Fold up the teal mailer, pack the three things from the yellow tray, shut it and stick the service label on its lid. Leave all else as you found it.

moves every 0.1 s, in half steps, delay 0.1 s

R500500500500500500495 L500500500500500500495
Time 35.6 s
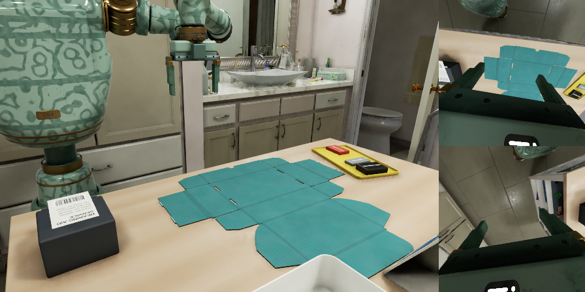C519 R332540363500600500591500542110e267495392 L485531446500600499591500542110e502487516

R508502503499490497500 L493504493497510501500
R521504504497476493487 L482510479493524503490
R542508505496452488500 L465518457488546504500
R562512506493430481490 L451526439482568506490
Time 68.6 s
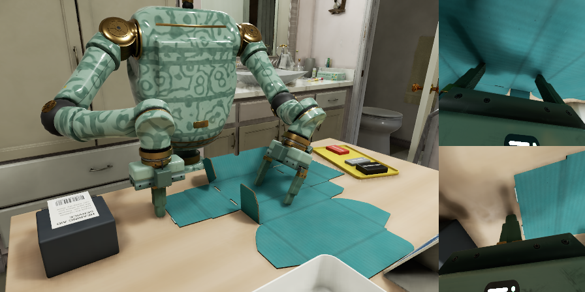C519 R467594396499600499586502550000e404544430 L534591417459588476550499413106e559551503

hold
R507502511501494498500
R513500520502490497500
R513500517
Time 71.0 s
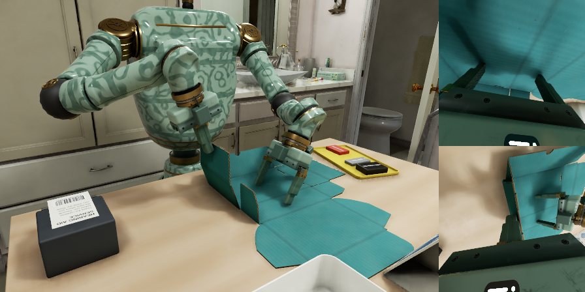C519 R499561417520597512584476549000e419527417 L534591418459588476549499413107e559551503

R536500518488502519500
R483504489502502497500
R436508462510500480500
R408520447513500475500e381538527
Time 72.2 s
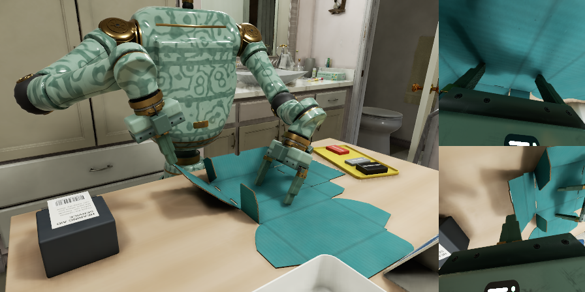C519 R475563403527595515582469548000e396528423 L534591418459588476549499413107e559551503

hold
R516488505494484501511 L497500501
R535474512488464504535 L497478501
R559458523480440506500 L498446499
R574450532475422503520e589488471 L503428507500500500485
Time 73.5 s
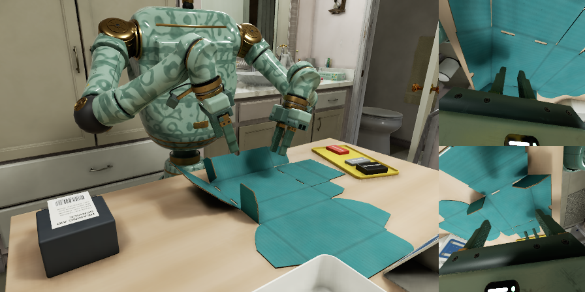C519 R510560423531593518458497591096e432545427 L545572451471594482550499414015e584546527

R572586543e562560567 L527482623509500489500
R557602533498498499500 L515490623507502493500
R532604520 L500516609505502496500
R514592508498502499503 L490544584e495514584
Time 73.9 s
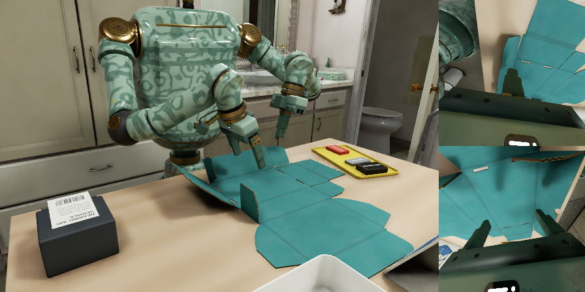C519 R524579431532593520449499586096e442556441 L549569476478596485550499414000e592541547

R504572500 L491564544e475534560
R501550498 L500572507e467540534
R498532499 L520570468497500498500e465542504
R498520499 L535556440492500495500e466540483
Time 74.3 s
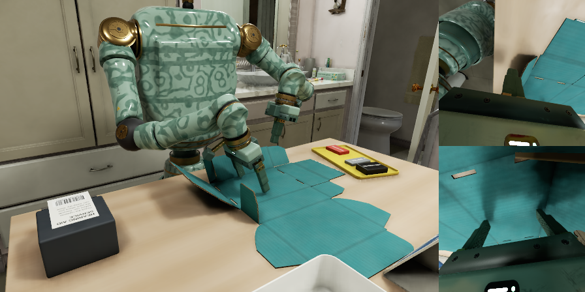C519 R525592432532593519450500586099e442560446 L549582483478597486550499413000e586549555

L534538441488500493500
L529530454489498491500
R503516499 L525530459494498494500
L524522458
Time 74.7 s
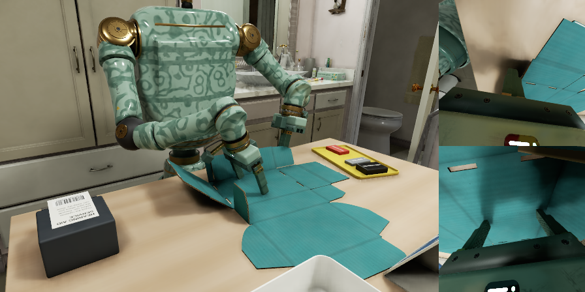C519 R524592432532593519450500586099e441560446 L555589473483596479550490414000e582553552

L518500457
L513498454
L501500449
L492500445
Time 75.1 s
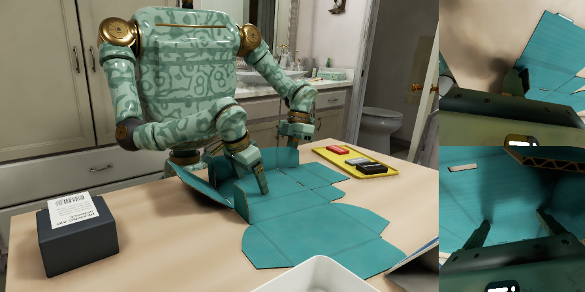C519 R524592432532593519450500586099e442560446 L558590464483596479550490414000e581554543

L480498450e478510448
L472500454e475512454
L464500463
L461500471
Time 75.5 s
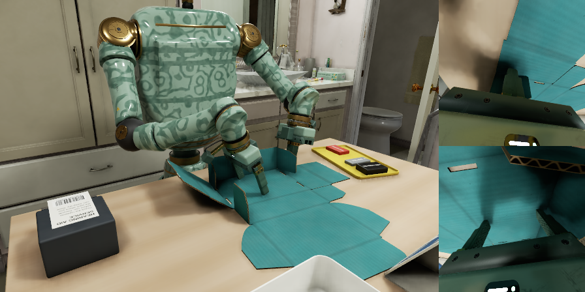C519 R524592432532593519450500586099e442560446 L553590454483596479550490414000e577556533

L460500482
L455500489
L453500499
L456500506
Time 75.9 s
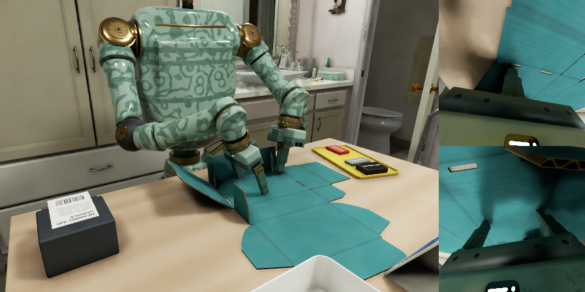C519 R524592432532593519450500586099e442560446 L543590451483596478550489414000e573557529

L462502512
L470502514
L484500511
L496500502e493506503
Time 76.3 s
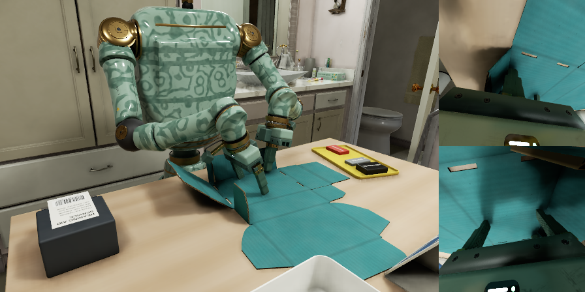C519 R524592432532593519450500586099e442560446 L537589453484596478550489414000e572558530

L515502491
L535502482
L554500485
L563496494
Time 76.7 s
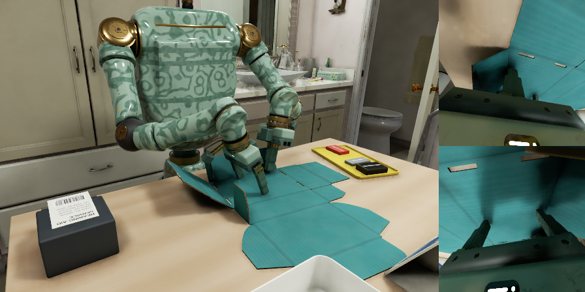C519 R524592432532593519450500586099e442560446 L541590451483596478550490414000e573557529

L562486510
L556474523
L547454534
L538438538e544466528
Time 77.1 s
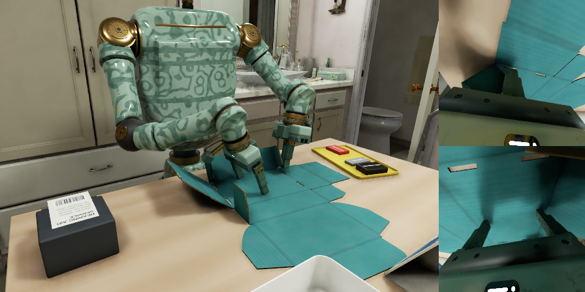C519 R524592432532593519450500586099e442560446 L553585454483596478550489414000e581552535

L524430529e541462514
L515436517e535462501
L523462493
L541492472
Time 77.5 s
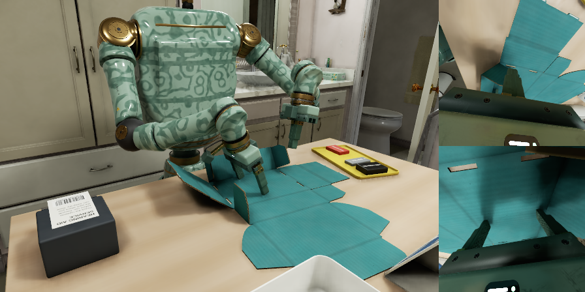C519 R524592432532593519450500586099e442560446 L558572460483596478550489414000e588545536

L566512447502498501500
L585518433502492501500e487500457
L580522437504472500500e485500455
L563526452508448498500e487496461
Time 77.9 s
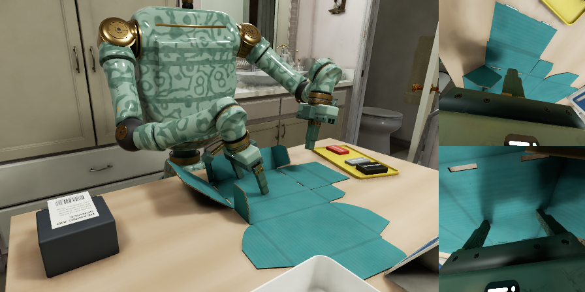C519 R524592432532593519450500586099e442560446 L573574449483596479554491416000e586545528

L546526465514426497500e490494468
L532528475517412499500e489494469
L524528480517406499500e489494469
L523528482517404499500e486494465
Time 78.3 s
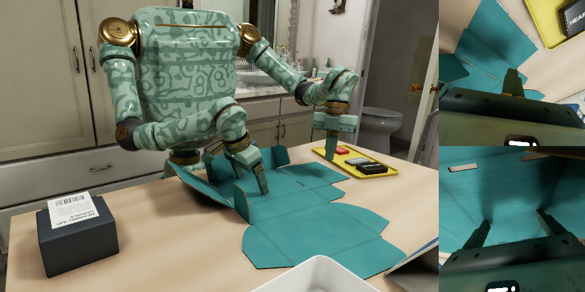C519 R524592432532593519450500586099e442560446 L581579442493598483590498456000e584543521

L522528480517406499500
L519528481517408499500
L516526482516414501500
L512528484514428500500
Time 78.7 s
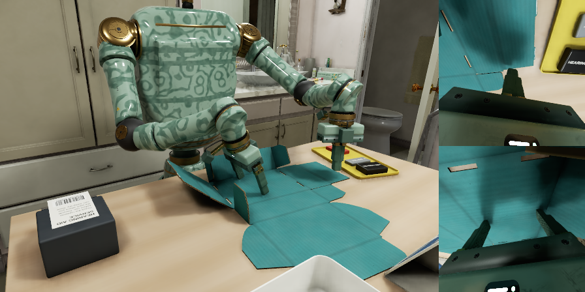C519 R524592432532593519450500586099e442560446 L585585439501600495598500522000e580541512

L506530490510452499500
L501532494503476499500
L499526497500492500500
L499518497
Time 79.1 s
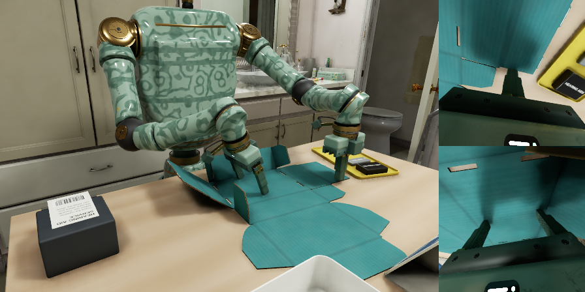C519 R524592432532593519450500586099e442560446 L586591437502600501586498550000e577541508

L499510497
L501510498
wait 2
R503516499 L501494498
R503518499 L500480496
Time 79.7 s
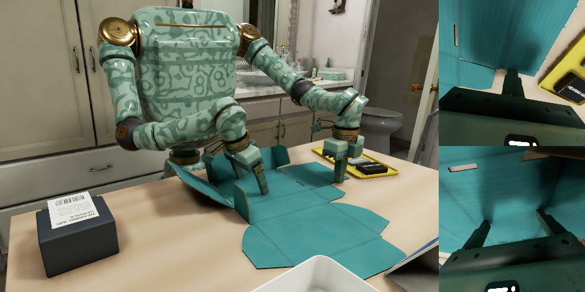C519 R524592432532593519450500586099e442560446 L586592437502600501586498550000e577541508

L499478483500506500500
R501518498 L497490470500512500500
L495508466500514500500
L495520473500512500500
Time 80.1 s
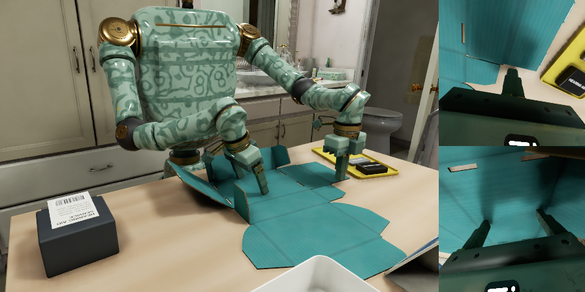C519 R524592432532593519450500586099e442560446 L586589433502600501589498545000e575538503

L497522486
L499518494
L499512497
hold
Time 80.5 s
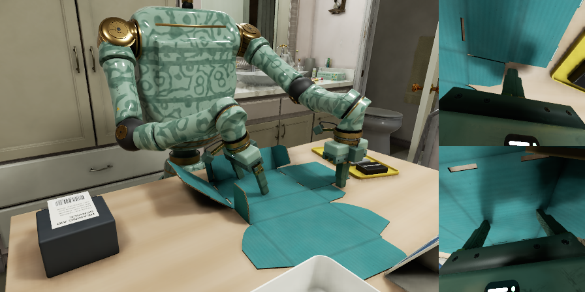C519 R524592432532593519450500586099e442560446 L585592430502600501591498542000e573538502

hold
L490500494
L480498490
L484498492
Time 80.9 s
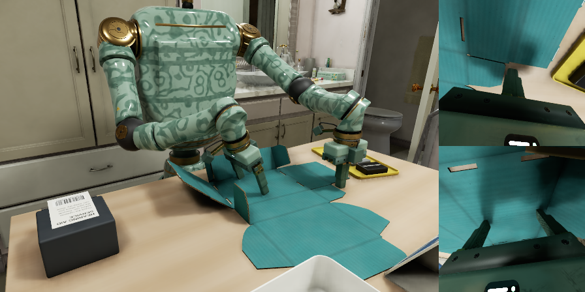C519 R524592432532593519450500586099e442560446 L583592430502600501591498542000e573538501

hold
L492496495
L490492494497500505500
L490486494492500516500
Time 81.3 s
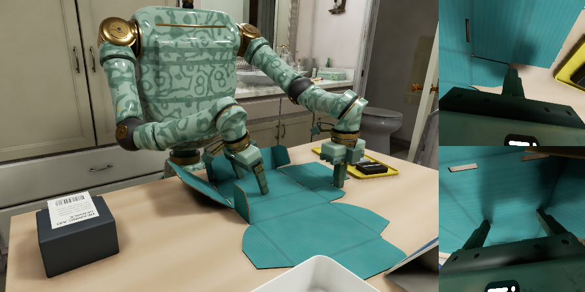C519 R524592432532593519450500586099e442560446 L583591430503600501591497542000e573538501

L490484494489502526500
L487480494487502532500
L484478492486500534500
L480476490487500532500
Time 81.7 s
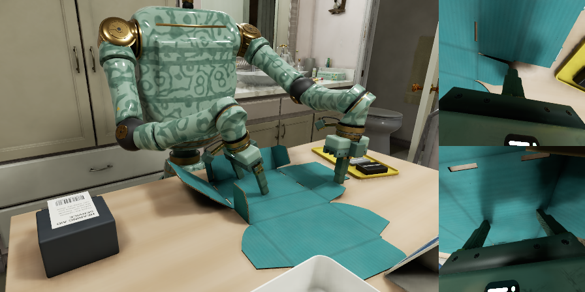C519 R524592432532593519450500586099e442560446 L582587429484598492589518541000e576538504

L477472488489500526500
L471472486
L467474484
L461478480500500500500
